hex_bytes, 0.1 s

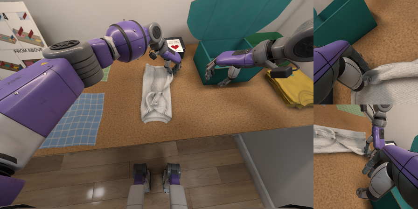R 226 315 275, 0 100 0, -70 0 71, 34, tips 15 22 124, 21 72 125, 4 72 125, -13 72 121. L 82 429 431, 0 100 0, -100 0 -9, 4, tips 16 -41 121, 21 -58 123, 4 -62 124, -12 -60 122. Base. Head 0 62. Camera 443, 0 88 47, 100 0 0

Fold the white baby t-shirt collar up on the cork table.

800800800800800800A458008008008008008008008008008008008008008097FF800800800FE8800800800800800800800800800800800800800800800800800
